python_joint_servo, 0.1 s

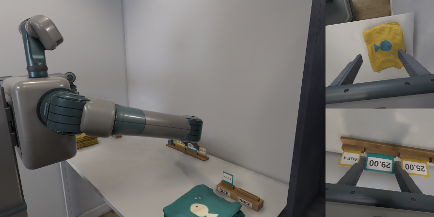R joints 74 18 -95 81 -149 63 80, 828 -58 62, 71 0 -71, 0 100 0, 79. L joints 76 102 -70 119 -84 95 19, 350 593 230, -1 0 -100, -1 100 0, 100. Torso joints 723. Base. Camera -114 -859 582, 64 73 -22, 75 -66 -2
right.servo_j([1.296, 0.319, -1.653, 1.407, -2.601, 1.106, 1.399])
right.gripper.move(0.079)
left.servo_j([1.330, 1.773, -1.221, 2.076, -1.470, 1.650, 0.323])
left.gripper.move(0.100)
torso.move(0.723)
base.move(0.000, 0.000, 0.000)

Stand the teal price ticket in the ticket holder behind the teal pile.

right.servo_j([1.314, 0.324, -1.644, 1.425, -2.583, 1.124, 1.390])
right.gripper.move(0.076)
